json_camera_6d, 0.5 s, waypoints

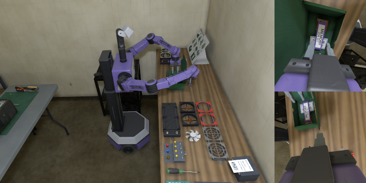R 441 -102 1660, 8 26 96, 100 -5 -7, 0. L 368 -191 1862, 8 88 47, -100 5 7, 37. Base. Camera 1964, -8 -78 -62
{"right": {"position": [0.441, -0.102, 1.660], "rotation": [-0.026, -0.965, 0.262, 0.997, -0.045, -0.067], "gripper": 0.000}, "left": {"position": [0.368, -0.191, 1.862], "rotation": [-0.041, 0.471, -0.881, -0.996, 0.047, 0.072], "gripper": 0.037}, "base": [0.000, 0.000, 0.000]}

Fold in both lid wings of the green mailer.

{"right": {"position": [0.441, -0.103, 1.660], "rotation": [-0.026, -0.965, 0.263, 0.997, -0.045, -0.067], "gripper": 0.000}, "left": {"position": [0.350, -0.285, 1.934], "rotation": [-0.050, 0.332, -0.942, -0.997, 0.045, 0.069], "gripper": 0.014}, "base": [0.000, 0.000, 0.000]}
